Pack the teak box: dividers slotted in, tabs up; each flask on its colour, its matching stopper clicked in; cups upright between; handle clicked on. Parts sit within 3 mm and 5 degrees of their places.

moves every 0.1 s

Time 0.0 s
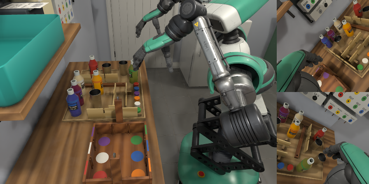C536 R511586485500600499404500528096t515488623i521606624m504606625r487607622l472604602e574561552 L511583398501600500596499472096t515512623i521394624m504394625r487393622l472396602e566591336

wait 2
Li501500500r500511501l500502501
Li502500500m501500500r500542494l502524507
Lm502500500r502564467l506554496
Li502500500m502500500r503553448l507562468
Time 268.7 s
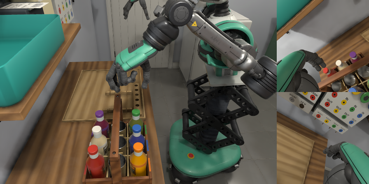C536 R495569509500600499401500516096t515488623i521606624m504606625r487607622l472604602e550550581 L491576358501600501599499512059t515490624i524416626m506417626r490460566l478461560e587573364

L471511484499491500500t500501500i500499500m500499500
L470520482499488500500t500495500i500504500m500505500
L469529481499486500500t500495500m500505500
L468535480499485500500t500495500m500505500
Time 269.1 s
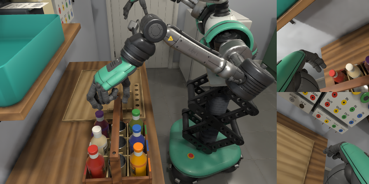C536 R495569509500600499401500516096t515488623i521606624m504606625r487607622l472604602e550550581 L480584351502600501596498527053t515487624i524419626m506420625r490460566l478461560e577575365

L469537480499484500500t500496500i500505500m500505500
L472537481499485500500t500496500i500505500
L476536483498487500500t500499500i500501500m500501500
L480531486498490501500t501489498i500506499m500505498r500500499l500500499
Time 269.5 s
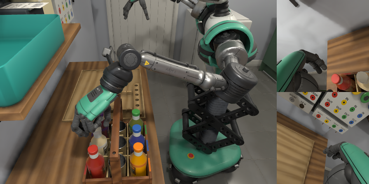C536 R495569509500600499401500516096t515488623i521606624m504606625r487607622l472604602e550550581 L467602342502600500588498548045t515483624i524423626m506424625r490460566l478461560e568579367

L486526491499493501500t500499500i500501500m500501500r499500500l501500500
L492519495500496500500t501489498i500507499m500506499r500500499l501500499
L497509498500498500500t499504501i500498500m500498501r500500501l500500501
hold
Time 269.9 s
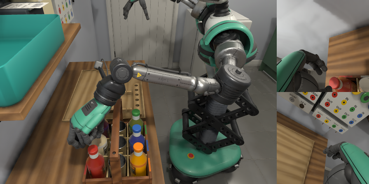C536 R495569509500600499401500516096t515488623i521606624m504606625r487607622l472604602e550550581 L464609340502600500585498553033t516476623i524428625m506428625r490460565l479461559e565581368

hold
L501500500
L501503500499500500500t500497500i500503500m500503500
L501510501t501494499i500502500m500502500r500500499l501500499
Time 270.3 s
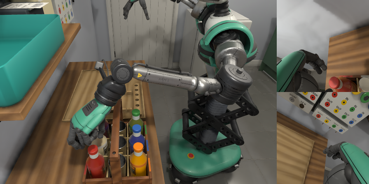C536 R495569509500600499401500516096t515488623i521606624m504606625r487607622l472604602e550550581 L464610340502600499585499553040t515481625i524426625m506426625r490460566l478461560e565581368

L501516501t500498500i500500501m500501500r500500499l501500500
L501519501t500498500i500500501m500501500
L501519500t500494499i500503499m500504499r500500499l500500499
L500516500t500497500i500505499m500504500r500500501l500501500
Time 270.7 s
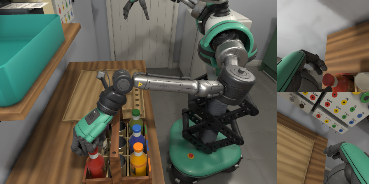C536 R495569509500600499401500516096t515488623i521606624m504606625r487607622l472604602e550550581 L465618340502600499585499553032t515475624i524428625m506429625r490460565l479461559e568581367

L500511500t500496500i500506499m500504500
Lt500498501i500503501m500504501r500500501l500500501
L501501500t500497500i500503500m500504500
Lt500496500i500504500m500505500
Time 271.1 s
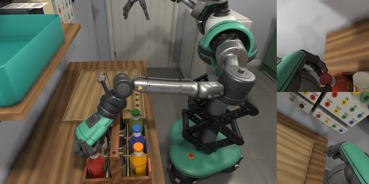C536 R495569509500600499401500516096t515488623i521606624m504606625r487607622l472604602e550550581 L465620340502600499585499553025t515473624i524432625m506433625r490460566l479461560e568581367

Lt500495500i500505500m500505500
Lt500501500m500500499
Lt500493498i500502499m500503498r500500499l500500499
Lt501485495i499504498m500506497r500500497l500500497
Lt501483495i499505498m500507498l501500497
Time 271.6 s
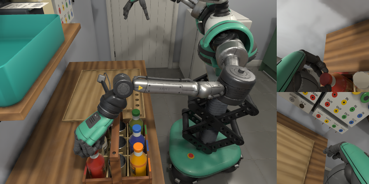C536 R495569509500600499401500516096t515488623i521606624m504606625r487607622l472604602e550550581 L465620340502600499585499553023t515472624i524434625m506435625r490460566l479461560e568581367

Lt501487496m500506498r500500497
Lt501487497m500507498r500500497l501499497
L500497500i499507499r500500497
L500496501t501486496i499507498r500500497
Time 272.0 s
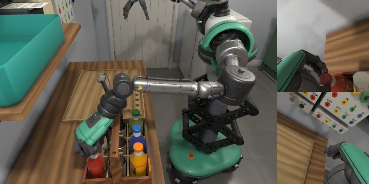C536 R495569509500600499401500516096t515488623i521606624m504606625r487607622l472604602e550550581 L465620340502600499585499553021t515471624i524434625m507435625r490460561l479460555e568581367

L501496501r500500497l500500498
L502497501t502483495i499508498m499509497l500500498
Lt502481494i499509497r500499497l500500498
Ll500499498
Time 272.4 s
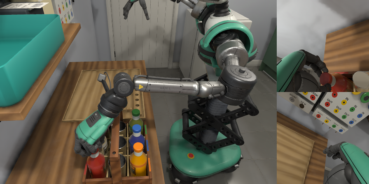C536 R495569509500600499401500516096t515488623i521606624m504606625r487607622l472604602e550550581 L465619340502600499585499553021t515470624i524434625m506435625r490460558l479460553e568581367

L501498500t502481494i498510497m500510496
Lr499499499
hold
hold
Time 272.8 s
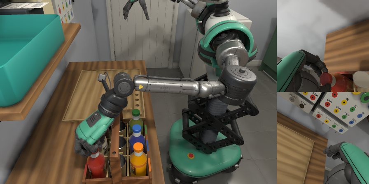C536 R495569509500600499401500516096t515488623i521606624m504606625r487607622l472604602e550550581 L465619340502600499585499553021t516470624i523434625m506435625r490459557l478459552e569581367

L501498500r500498499l500499499
hold
L501499500
hold
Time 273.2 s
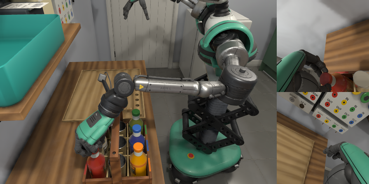C536 R495569509500600499401500516096t515488623i521606624m504606625r487607622l472604602e550550581 L465619340502600499585499553021t516470624i523434625m506435625r490457556l478458551e569581367

L501500501
L501500501
L501501500
Lt500490497i500505499m500505498
Lt499500500i500500501m500500501
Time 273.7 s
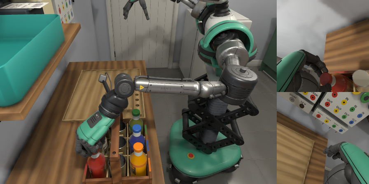C536 R495569509500600499401500516096t515488623i521606624m504606625r487607622l472604602e550550581 L466620340502600499585499553021t516471624i524434625m506435625r490457556l478458551e569580367

L500500500t500501500i500499500m500499500
Lt500501500i499498500m500498500
Lt500502499i500498499m500498499
Lt500502500i500497500m500497500
Lt500509500i500492500m500492500r500502503l500501503
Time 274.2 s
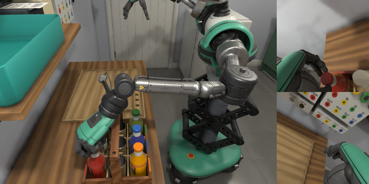C536 R495569509500600499401500516096t515488623i521606624m504606625r487607622l472604602e550550581 L465620340502600499585499553028t515474624i524430625m506432625r490457556l478458551e569581367

Lt500508500i500494500m500493500r500503504
Lt500506500i500497500r500502506l501502506
Ll500501503
Ll500500503
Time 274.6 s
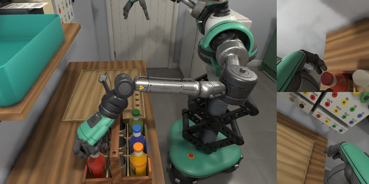C536 R495569509500600499401500516096t515488623i521606624m504606625r487607622l472604602e550550581 L466620340502600499585499553040t515481624i524426625m506425625r490460562l478460556e569581367

Lr500500502l500500502
Lr500500502
Lr500500502
Lr500500502l500500501
Lr500500502
hold
L500499500l501501501
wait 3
L500499502t500495500i500504500m500505500
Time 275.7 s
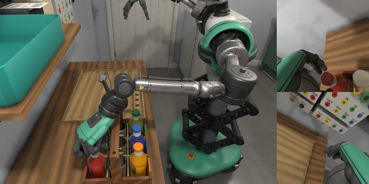C536 R495569509500600499401500516096t515488623i521606624m504606625r487607622l472604602e550550581 L465620340502600499585499553040t515481624i524426625m506425625r490460566l479461559e569581367

L499499503
Li500504500
Lt499496500i500504500m500505500
Li500504500m500505500
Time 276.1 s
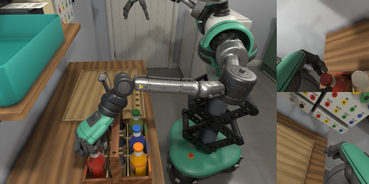C536 R495569509500600499401500516096t515488623i521606624m504606625r487607622l472604602e550550581 L465620341502600499585499553030t515476624i524431625m506431625r490460566l479461559e569581367

Lt500496500i500504500m500505500
Lt500496500i500504500m500505500
Lt500496500i500504500m500505500
Lt500499500i500501500m500501500
Lt501495499i500501500m500502499r500500499
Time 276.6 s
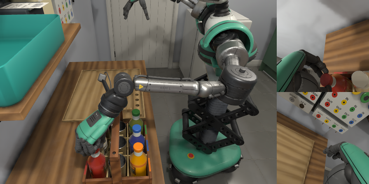C536 R495569509500600499401500516096t515488623i521606624m504606625r487607622l472604602e550550581 L465619341502600499585499553023t515474625i524435626m506436626r490460566l479461559e569581367

Lt501490498i499503499m500503498r500500497l500500498
Lt501488497i499505499m500505498l501500497
Li499505498r500500497
Lt501489497i499507498m499507498r500500497l501499497
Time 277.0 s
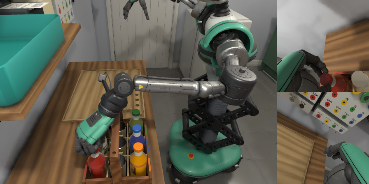C536 R495569509500600499401500516096t515488623i521606624m504606625r487607622l472604602e550550581 L465620341502600499585499553022t515472624i524435625m507435625r490460563l479461557e569581367

Lr500500497
L500498501r500500497l500500498
L500496500r500500497l500500498
L500496499
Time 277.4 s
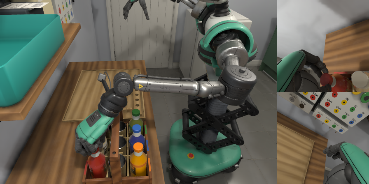C536 R495569509500600499401500516096t515488623i521606624m504606625r487607622l472604602e550550581 L465619341502600499585499553021t515472624i523435625m506436626r490460559l479460554e569581367

L501497498499500501500t501488497r500499497l500499498
hold
L501498500500500500500
Lr499499499l500499499
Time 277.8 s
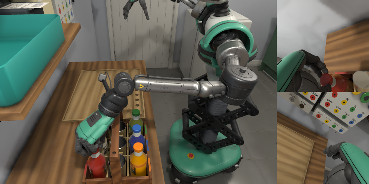C536 R495569509500600499401500516096t515488623i521606624m504606625r487607622l472604602e550550581 L465619340502600499585499553021t515472624i523435625m506436626r490459557l479459552e569581367

hold
hold
L500498500t500488497r500498499
hold
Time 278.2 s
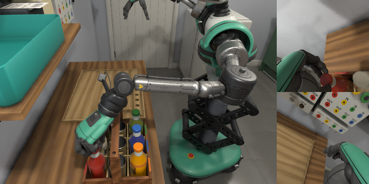C536 R495569509500600499401500516096t515488623i521606624m504606625r487607622l472604602e550550581 L465619340502600499585499553021t515472624i523435625m506436626r490458556l478458551e569581367

L500500500
L500502500t500491498i500504499m500505498
Lt500497500i500501500m500502500r500501500
Lt500501500i500499500m500499500
Lt500501500i500498500
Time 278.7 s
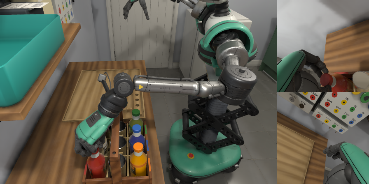C536 R495569509500600499401500516096t515488623i521606624m504606625r487607622l472604602e550550581 L465619340502600499585499553024t515474625i524434625m506435626r490458556l478458551e569581367

Lt500502500i500498500m500498500
Lt500502500i500498500m500497500
Lt500505500i500495500m500493500r500500501l500501501
Lt500507500i500492500m500491500r500501502l500501504
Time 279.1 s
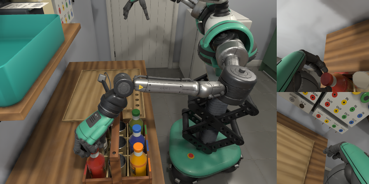C536 R495569509500600499401500516096t515488623i521606624m504606625r487607622l472604602e550550581 L465620340502600499585499553029t514476625i524432625m506432626r490458556l478459551e569581367

Li500494500r500501506l500501503
Lt501503500r500501505l501501506
Ll501501504
Lm500500499r500500502l501501504
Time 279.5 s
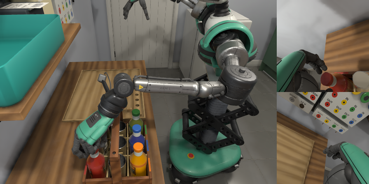C536 R495569509500600499401500516096t515488623i521606624m504606625r487607622l472604602e550550581 L465620340502600499585499553041t515481625i524426625m506425626r490459562l479461558e569581367

Lr500500502l500500502
Lr500500502
Lr500500502l500500501
Lr500500502
hold
Lt500502500i500497500m500498500
Lt500508500i500492500m500492500
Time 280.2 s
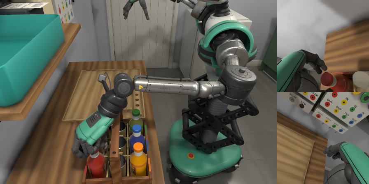C536 R495569509500600499401500516096t515488623i521606624m504606625r487607622l472604602e550550581 L465620340502600499585499553042t515482625i524424625m506424625r490459566l478461560e569581367

Lt500511500i500489500m500489500
hold
hold
hold
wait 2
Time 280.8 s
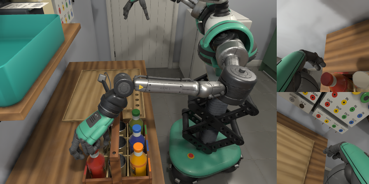C536 R495569509500600499401500516096t515488623i521606624m504606625r487607622l472604602e550550581 L465620340502600499585499553063t515492625i524414625m506414625r490459566l478461560e569581367

L500504501501498499500
L499510502501497498500t500493500i500503500m500503500l500500499
L499515501502496497500t500498500i500502500m500502500l501500500
L499519500502495497500t500490500i500505500m500505500r500500499l501500499
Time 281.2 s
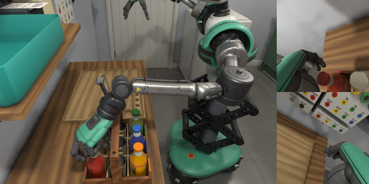C536 R495569509500600499401500516096t515488623i521606624m504606625r487607622l472604602e550550581 L465623341504600501583496556057t515488625i524416625m506416625r490459566l479461559e567582368

L500521500t500502500i500499500m501500500r500500501l500500501
L500521500500499499500t500499500i500502500m500502500
L501517500t500497500i500505500m500505500
L500513500t500496500i500505500m500505501
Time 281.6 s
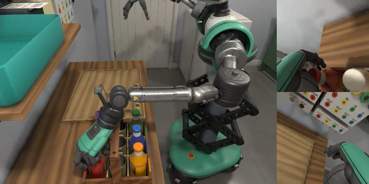C536 R495569509500600499401500516096t515488623i521606624m504606625r487607622l472604602e550550581 L465632341506600502581494559053t515487625i524419626m506419625r490459566l478461560e566584368

L500506500t500496500i500505500m500505500
Lt500496500i500502500m500501500r500500499l501500499
Lt501485497i499506499m500506498r500500497l501500498
Lt502476495i499511498m500510497l501500497
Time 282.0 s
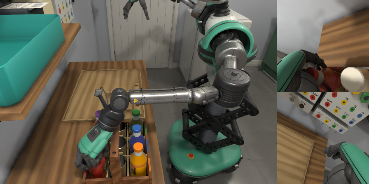C536 R495569509500600499401500516096t515488623i521606624m504606625r487607622l472604602e550550581 L465633341506600502581494559050t515486625i524421626m506421625r490459566l479461560e566584368

Lt502473494i499512498m500512497r500500497
Lt502473494i499514498m500513497r500500497l501500497
Lr500500497
Lr500500497l500500498
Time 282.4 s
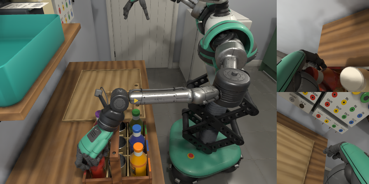C536 R495569509500600499401500516096t515488623i521606624m504606625r487607622l472604602e550550581 L465634341506600502581494559046t515483624i524423625m506422625r490460561l479461556e566584368

Lr500500497l500500498
L500497500
L500493500t503473494r500499497l500499498
L500493500
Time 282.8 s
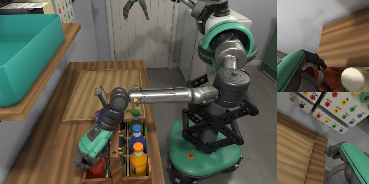C536 R495569509500600499401500516096t515488623i521606624m504606625r487607622l472604602e550550581 L465633341506600502581494559046t515483624i524422625m506422625r491459558l479460553e566584368

hold
Lr499499498l500499498
hold
hold
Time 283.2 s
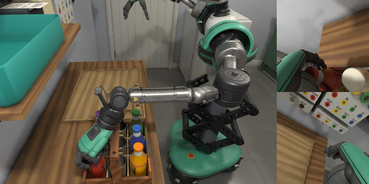C536 R495569509500600499401500516096t515488623i521606624m504606625r487607622l472604602e550550581 L465632341506600502581494558046t515483624i524422625m506422625r490458556l478459551e566584368

L501499499500501501500
L503501498500502501500
L503502499500502501500
L501503500t502480496i499510499m500510498r500499500
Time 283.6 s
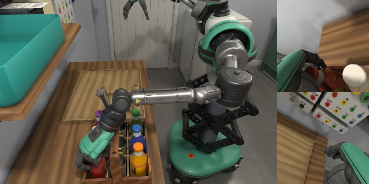C536 R495569509500600499401500516096t515488623i521606624m504606625r487607622l472604602e550550581 L465633340505600502582495557046t515483624i524422625m506422625r490458556l478459551e567583367

Lt501493499i499503499m500503499
Lt500501500i500499500m500499500r500501500
Lt500501500i500499500m500499500r500501500
Lt500502500i500499500m500499500
L501500500t500502500i500498500m500498500
Lt500506500i500495500m500495500r500500501l500501501
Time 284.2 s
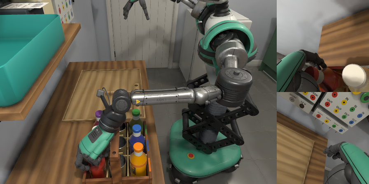C536 R495569509500600499401500516096t515488623i521606624m504606625r487607622l472604602e550550581 L465634340505600502582495557052t515486624i524420625m506419625r490459556l478459551e567583367

Lt500507500i500493500m500492500r500500504l501502503
Lt500505500i499496500m500495500r500501504l500502505
Lm500499500r500501507
hold
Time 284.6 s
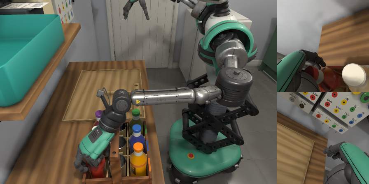C536 R495569509500600499401500516096t515488623i521606624m504606625r487607622l472604602e550550581 L465634340505600502582495557064t515492625i524414625m506413625r490460561l478461555e567583367

Lr500500504l501500502
Lr500500502
Lr500500502l501500502
Ll500500502
L500498500
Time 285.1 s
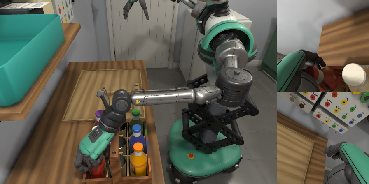C536 R495569509500600499401500516096t515488623i521606624m504606625r487607622l472604602e550550581 L465634340505600502582495557063t515493624i523414625m506414625r490460566l479461558e567583367

L500489500
L500478500l500500501
L501468501
L501461501
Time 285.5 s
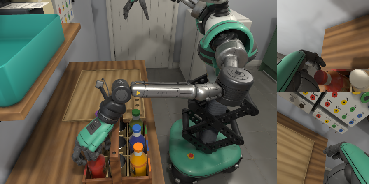C536 R495569509500600499401500516096t515488623i521606624m504606625r487607622l472604602e550550581 L465623340505600502582495557063t515493624i523414625m506414625r490460566l478461560e567582367

L502458502
L503457504
L508455509
L512454514
